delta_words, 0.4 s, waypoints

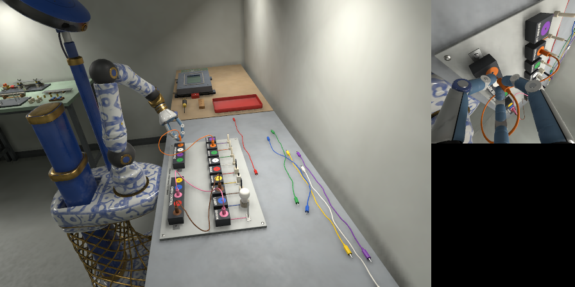R -224 612 1092, 47 79 -39, 55 -60 -58, 14, tips 0 -23 147, 10 0 144, -13 0 145. Base. Camera 702, -4 52 85, 100 7 0

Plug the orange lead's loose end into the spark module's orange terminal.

R left 1 down 13 away 1 tipaway 0 close 3t500500500i482497491m521497489 B500500500
